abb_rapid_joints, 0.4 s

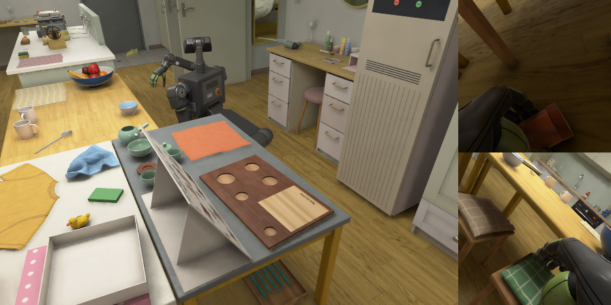R joints 77 31 -57 102 105 -69 -23, 417 19 701, -1 28 -96, -3 96 28, 81, tips 15 -1 125, 21 95 126, 4 95 125, -13 96 121, -27 95 107. L joints -19 0 33 53 130 20 -69, 118 444 32, 17 -6 -98, 1 -100 6, 45, tips 15 -16 124, 21 -76 125, 4 -76 125, -13 -72 122, -28 -72 109. Torso joints 17. Base. Camera -1286 1489 1444, 51 -69 -52, -81 -58 -3
T_ROB_R: MoveAbsJ [77.2,30.8,-56.9,102.4,105.1,-68.6,-23.3], vmax, fine, tool0;
T_ROB_R: g_MoveTo 81.0;
T_ROB_R: Set_thumb [14.7,-1.1,124.5];
T_ROB_R: Set_index [20.9,94.8,125.7];
T_ROB_R: Set_middle [4.1,95.0,125.2];
T_ROB_R: Set_ring [-12.6,95.6,121.3];
T_ROB_R: Set_little [-27.3,94.9,107.0];
T_ROB_L: MoveAbsJ [-18.6,0.2,32.5,52.9,129.8,19.8,-69.5], vmax, fine, tool0;
T_ROB_L: g_MoveTo 44.7;
T_ROB_L: Set_thumb [15.4,-16.3,124.3];
T_ROB_L: Set_index [21.4,-75.9,125.5];
T_ROB_L: Set_middle [3.9,-76.1,125.2];
T_ROB_L: Set_ring [-12.8,-72.1,121.6];
T_ROB_L: Set_little [-27.8,-72.0,109.3];
Set_torso [17.0];
Set_base [0.0,0.0,0.0];

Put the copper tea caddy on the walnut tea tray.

T_ROB_R: g_MoveTo 80.9;
T_ROB_R: Set_thumb [14.9,-0.2,124.3];
T_ROB_R: Set_index [20.9,95.0,125.7];
T_ROB_R: Set_middle [4.1,95.2,125.2];
T_ROB_R: Set_little [-27.6,96.6,106.8];
T_ROB_L: MoveAbsJ [-19.7,0.2,31.5,55.1,132.5,20.9,-71.2], vmax, fine, tool0;
T_ROB_L: g_MoveTo 29.7;
T_ROB_L: Set_thumb [16.3,-29.4,122.7];
T_ROB_L: Set_index [21.1,-66.2,124.3];
T_ROB_L: Set_middle [4.0,-69.8,124.1];
T_ROB_L: Set_ring [-12.7,-70.9,121.4];
T_ROB_L: Set_little [-27.7,-70.5,109.3];
Set_base [-0.1,-0.2,0.0];
